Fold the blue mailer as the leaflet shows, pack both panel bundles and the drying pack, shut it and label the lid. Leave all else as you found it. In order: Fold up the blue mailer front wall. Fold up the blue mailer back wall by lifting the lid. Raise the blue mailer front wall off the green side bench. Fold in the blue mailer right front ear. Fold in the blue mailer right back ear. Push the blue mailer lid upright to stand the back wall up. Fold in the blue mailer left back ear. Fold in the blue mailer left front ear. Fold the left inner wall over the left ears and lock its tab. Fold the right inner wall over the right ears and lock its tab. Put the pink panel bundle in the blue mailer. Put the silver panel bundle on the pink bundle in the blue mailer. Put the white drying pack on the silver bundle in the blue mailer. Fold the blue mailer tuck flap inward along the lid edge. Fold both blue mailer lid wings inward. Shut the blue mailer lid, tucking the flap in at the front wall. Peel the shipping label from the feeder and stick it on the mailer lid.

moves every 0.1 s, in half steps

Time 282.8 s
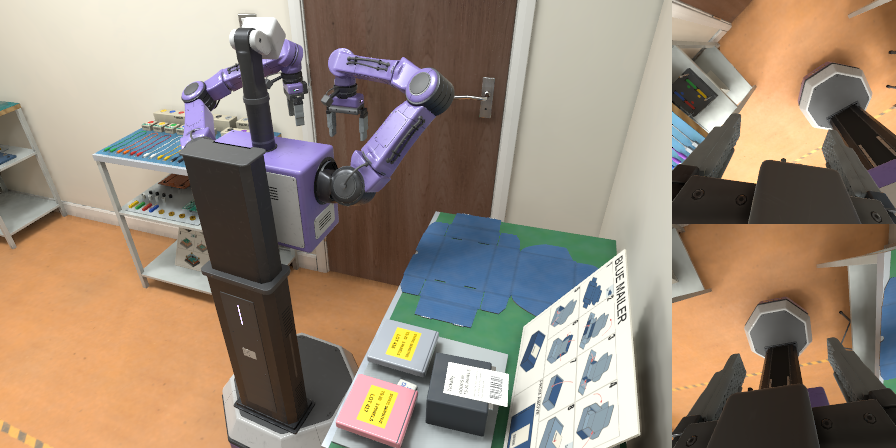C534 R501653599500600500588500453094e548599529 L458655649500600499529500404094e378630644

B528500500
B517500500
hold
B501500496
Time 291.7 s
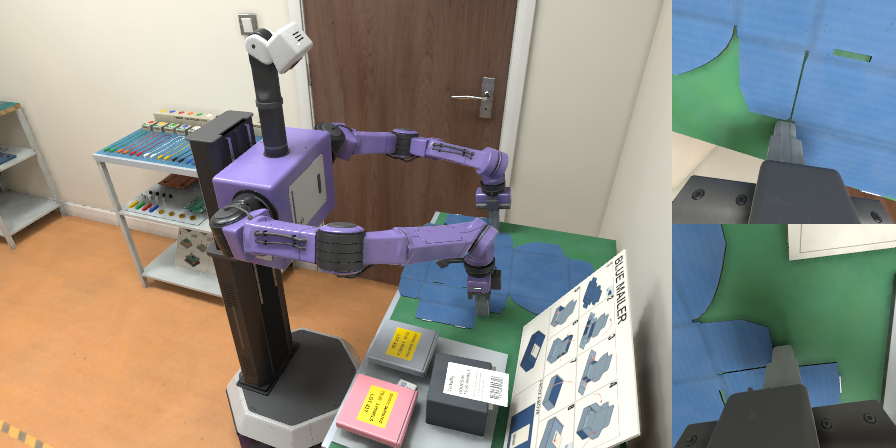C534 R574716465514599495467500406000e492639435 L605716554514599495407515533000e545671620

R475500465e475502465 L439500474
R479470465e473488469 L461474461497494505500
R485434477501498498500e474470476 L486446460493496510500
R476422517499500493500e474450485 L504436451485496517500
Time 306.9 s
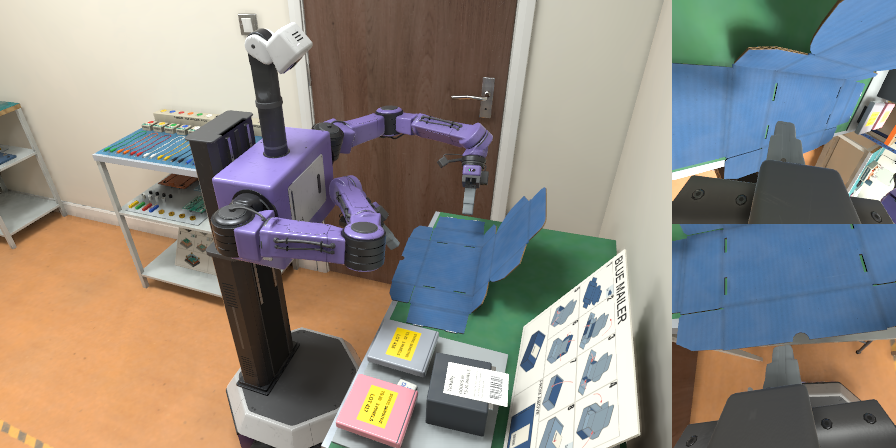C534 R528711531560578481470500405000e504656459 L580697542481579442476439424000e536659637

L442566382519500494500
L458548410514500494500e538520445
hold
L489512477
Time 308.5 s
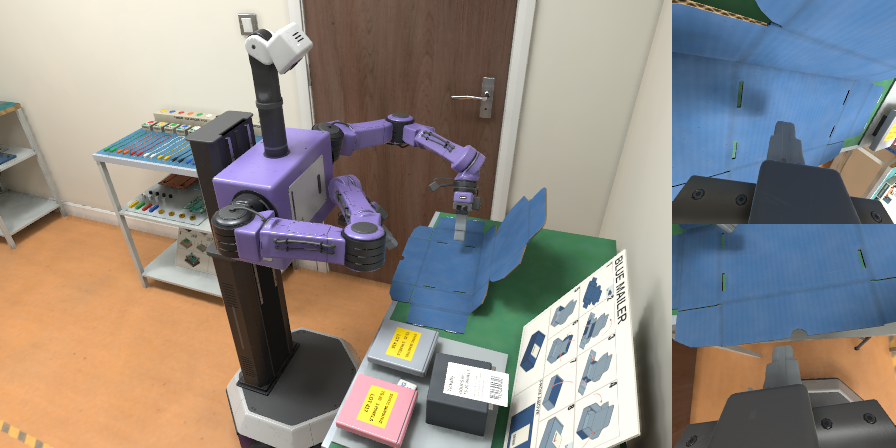C534 R527711531559579481469500405000e504656459 L572705526484585449474447419000e542662628

R504552500500506500500e500528509 L493528479500506500500
R512572499499506497500e499540511 L491542473
R520578496499506497500e496548507 L491550473500506500500
R537572489498504495500e495544502 L495554484500504500500
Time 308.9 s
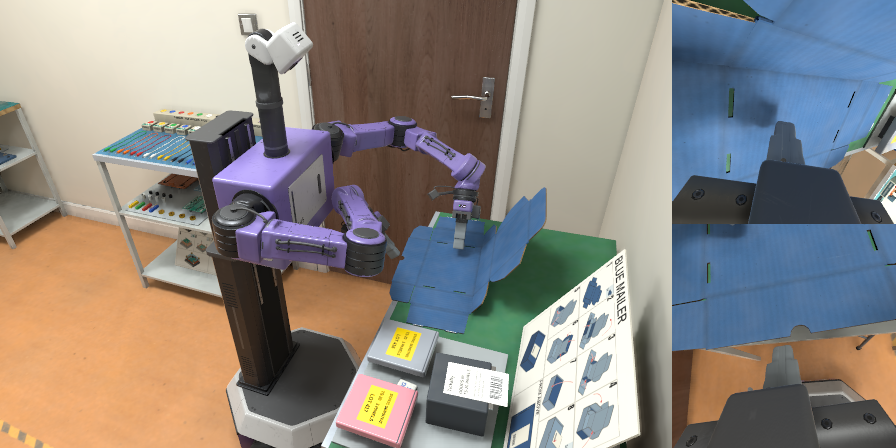C534 R529720531559578479467500406000e504661460 L571711523482585450472447420000e544664626

R546554485498502495500e493536492 L496554494
R540510486498502495500e496510489 L500542500500502500500
R527462491e500482487
R520424492e502462483
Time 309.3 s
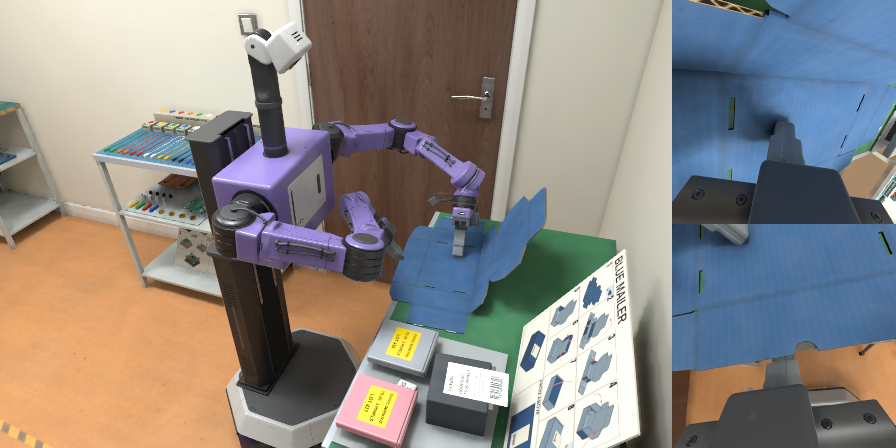C534 R534722529560576478466500406000e503664459 L571715522482584449471446421000e544666625

R527408491e502454483
R544408484506500501500e495464469
R557416479513500504500e489478454
R571434475524498510500e479504438
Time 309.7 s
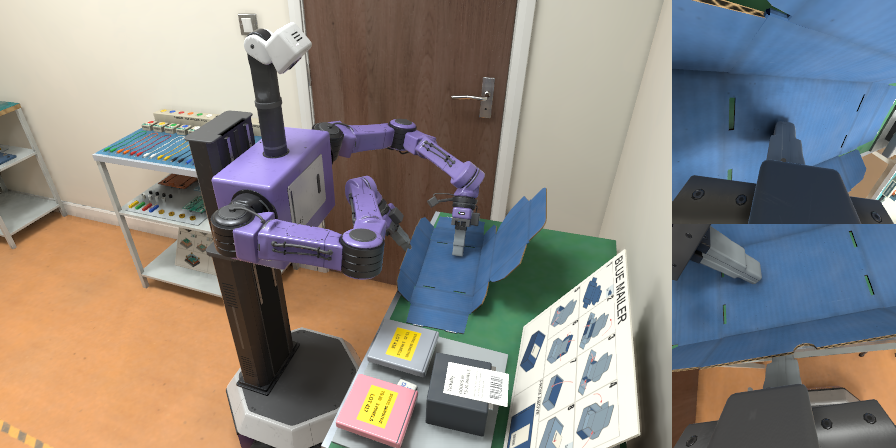C534 R540709527559578480465503406000e503658455 L571715522482584449471446421000e544666625

R581452471534498512500e471524428
R590478467542496514500e463548426
R594504464544496515500
R580522468538496514500
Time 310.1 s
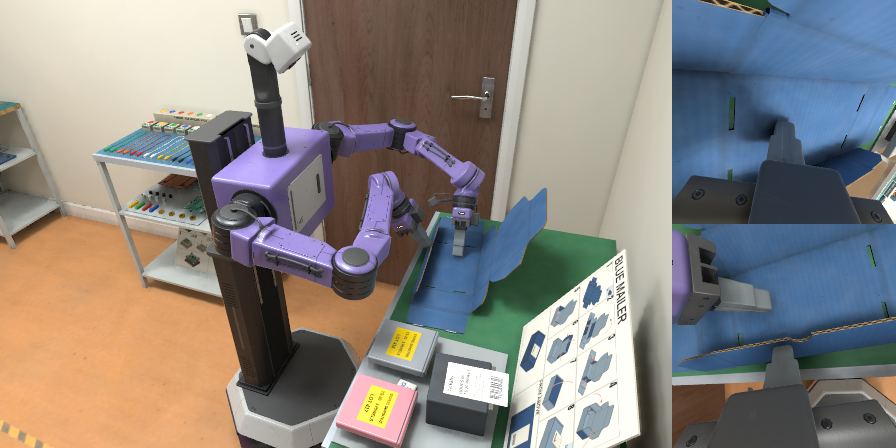C534 R552706523553585498466519408000e498663445 L571715522482584449471446421000e544666625

R562530475528496512500
R539524484
R520512492509498504500
R496492500505496512500e498498495
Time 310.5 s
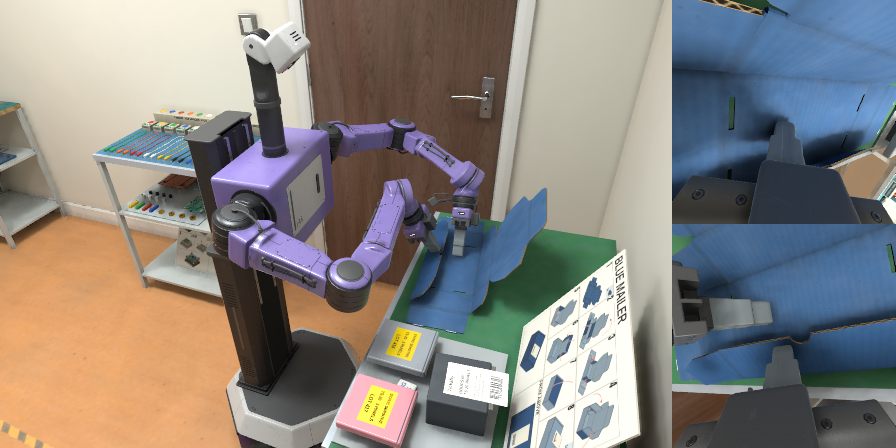C534 R556708521549587507467526409000e495668441 L571715522483584449471446421000e544666625

R469474509507494521500e502486496
R444470519511492532500e502484496
R427478526514490538500e500488496
R421496530515488541500e499498497
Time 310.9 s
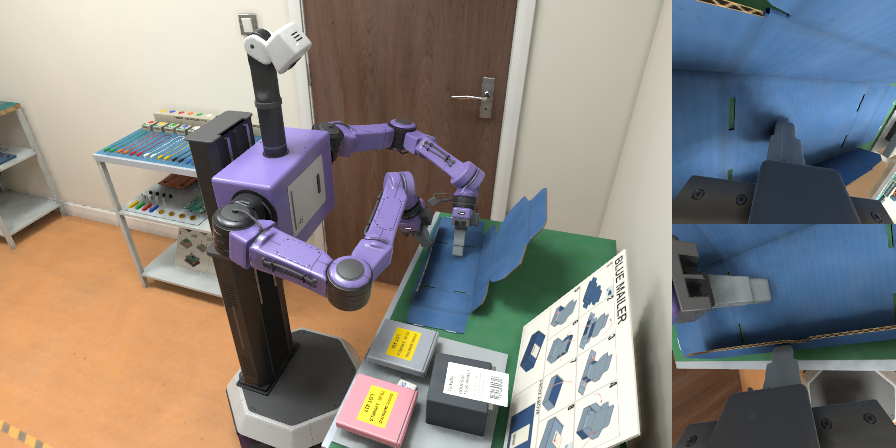C534 R548705524535593514467526409000e495666441 L571715522482584449471446421000e544666625

R422510522515488541500e495506493
R426518483512490535500e477512466
R432518439509492527500e452516434
R437516402508494520500e429516409
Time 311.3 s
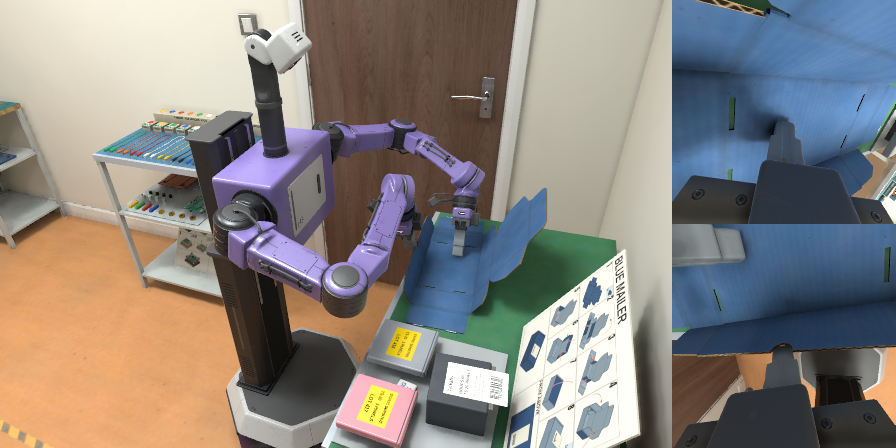C534 R537707521518596521467526409000e493667437 L571715522482584449471446421000e544666625

R440516381505496516500e415516402
R441518375505496513500e403514403
R447522373503496513500e398510409
R456534373e392516420
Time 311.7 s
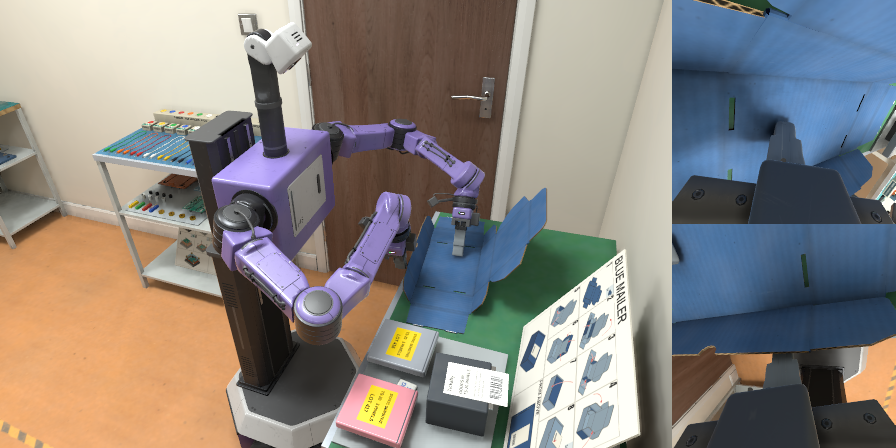C534 R529709503512596524467526409000e479670422 L571715522482584449471446421000e544666625

R467544377501498507500e393518432
R496536391e420512454
R523518409e450502471
R551492434e492492494
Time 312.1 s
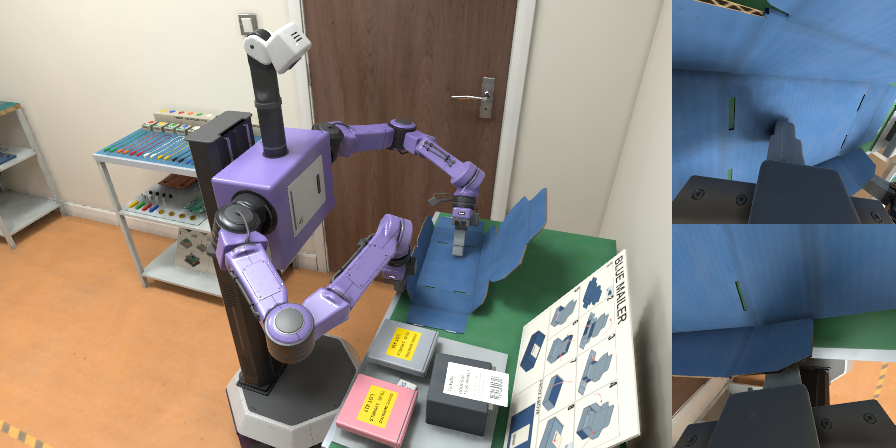C534 R528713487509596525467526409000e466672414 L571715522482584449471446421000e544666625

R567476455
R577468480
R580466501
R576470527e565486539
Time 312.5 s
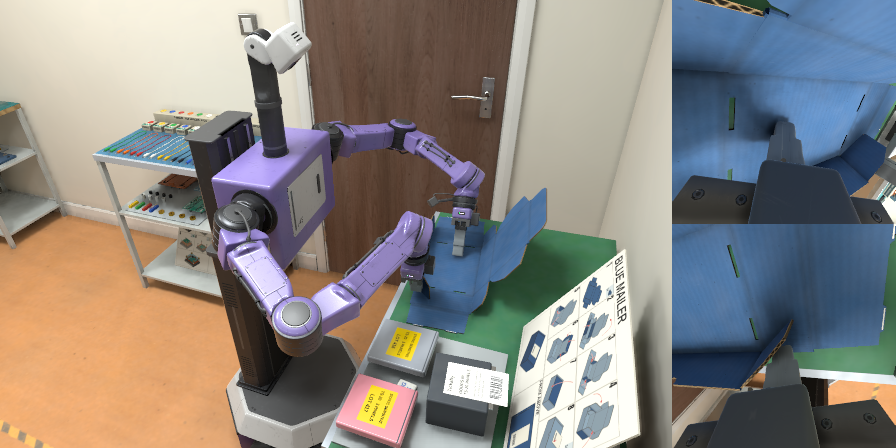C534 R538709484509597524467526409000e470669415 L571715522482584449471446421000e544666625

R568478547e568492547
R554488567e566496551
R537498579e558500549
R515510583e546506543
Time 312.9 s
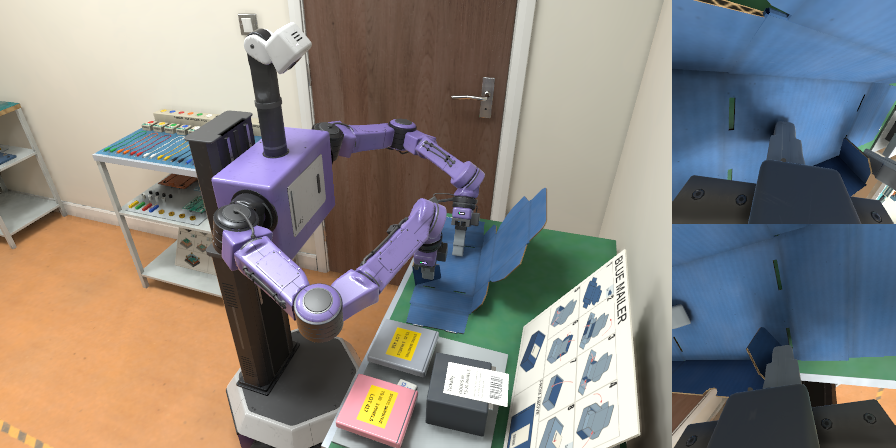C534 R546707493509597524467525409000e480668422 L571715522482584449471446421000e544666625

R498518581e535510537
R492518561
R495510533
R504498487
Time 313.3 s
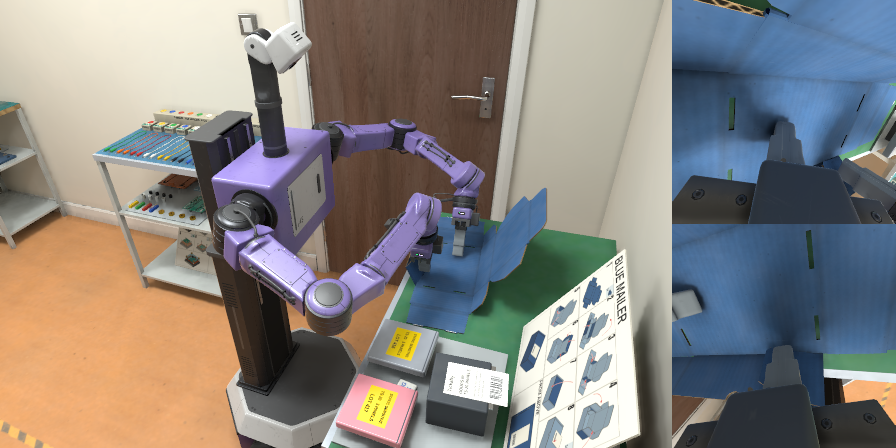C534 R545709502509597524467526409000e485669427 L571715522482584449471446421000e544666625

R512482448
R510462425e472480466
R500444420e468472462
R493424434e474462467
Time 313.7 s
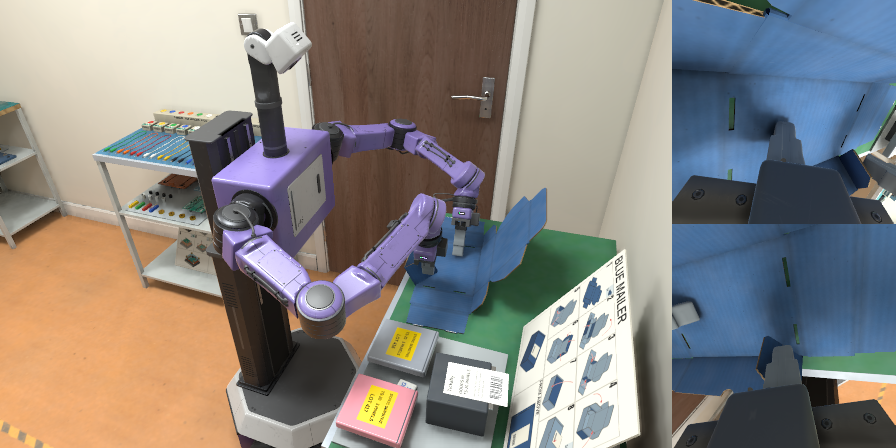C534 R546703492509597524467526409000e481667423 L571715522482584449471446421000e544666625

R492414449503500499500e478454471
R510430449515500496500e471480472
R531458437529500492500e461510472
R552484423539500488500e452542474
